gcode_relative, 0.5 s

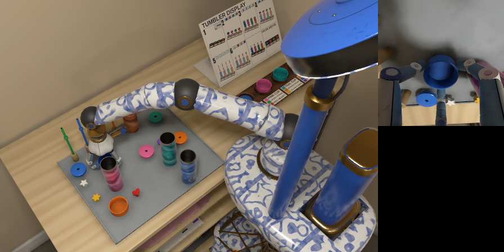R 510 440 900, 0 1 -100, -81 58 0, 60, tips 0 -38 147, 33 19 147, -33 20 147. Base. Camera -294 674 2084, 48 -38 -79, -64 -77 -2

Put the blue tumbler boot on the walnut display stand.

G91 G1 X-19.1 Y-88.2 Z25.6 A-0.2 B0.0 C-3.6 S44.7
